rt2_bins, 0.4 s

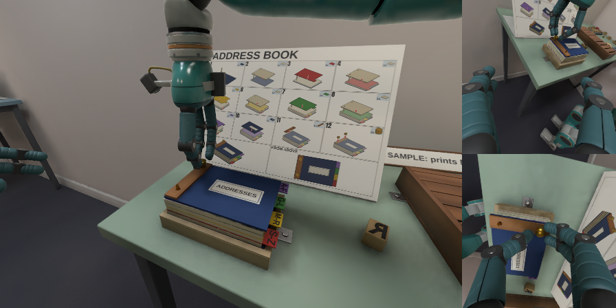R 467 95 89, 0 0 -100, 100 -6 0, 15, tips 0 -17 146, 12 15 147, -12 16 147. L 362 314 107, 52 -73 -43, -71 -66 26, 126, tips 0 75 145, 12 -74 147, -12 -74 147. Base. Head 6 27. Camera 197 10 231, 89 10 -45, 11 -99 0

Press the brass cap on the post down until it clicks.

0 130 127 136 128 126 128 222 128 128 128 128 129 128 128 128 128 128 128 128 128 128 128 0 128 128 128 128 128 128 128 128 128 128 128 128 128 128
